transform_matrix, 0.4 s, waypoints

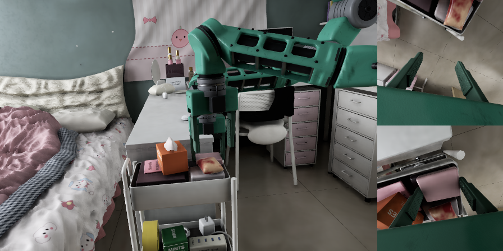R 411 -204 693, 0 0 -100, -100 1 0, 83. L 420 -10 806, 0 0 -100, -98 -18 0, 76. Base. Camera 509 582 1033, -5 -96 -28, -100 7 -7
right matrix: -0.005 -1.000 0.001 0.411 -1.000 0.005 0.004 -0.204 -0.004 -0.001 -1.000 0.693; gripper: 0.083
left matrix: 0.183 -0.983 0.001 0.420 -0.983 -0.183 -0.001 -0.010 0.001 -0.001 -1.000 0.806; gripper: 0.076
base: 0.000 0.000 0.000

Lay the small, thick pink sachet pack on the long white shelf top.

right matrix: -0.006 -1.000 0.002 0.411 -1.000 0.006 0.004 -0.207 -0.004 -0.002 -1.000 0.767; gripper: 0.077
left matrix: 0.183 -0.983 0.001 0.420 -0.983 -0.183 -0.001 -0.015 0.001 -0.001 -1.000 0.805
